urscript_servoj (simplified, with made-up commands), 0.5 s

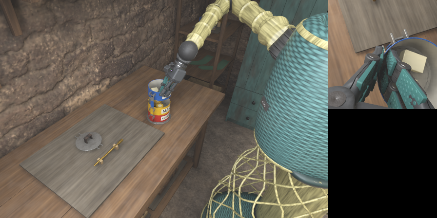R joints 118 73 47 140 62 52 48, 565 -257 201, 42 23 -88, 45 -89 -1, 9. Torso joints 751. Base. Camera 534 633 824, 2 -77 -63, -100 -6 4
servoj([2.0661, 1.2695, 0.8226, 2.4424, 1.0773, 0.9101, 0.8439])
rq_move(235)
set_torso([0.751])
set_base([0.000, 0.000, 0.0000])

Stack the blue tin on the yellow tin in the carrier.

servoj([2.0256, 1.2544, 0.8069, 2.4325, 1.0118, 0.8862, 0.8782])
rq_move(254)
set_base([0.000, 0.000, 0.0001])
